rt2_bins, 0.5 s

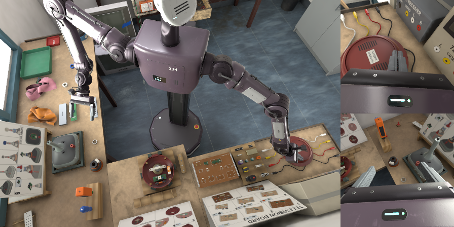R 347 -439 305, 82 7 -57, 9 -100 0, 110. L 177 839 55, 0 82 -57, 100 0 0, 1. Base. Camera 614 180 1255, -39 -14 -91, -27 96 -3

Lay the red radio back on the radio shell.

0 128 129 128 128 128 128 0 128 129 169 128 128 128 255 128 128 128
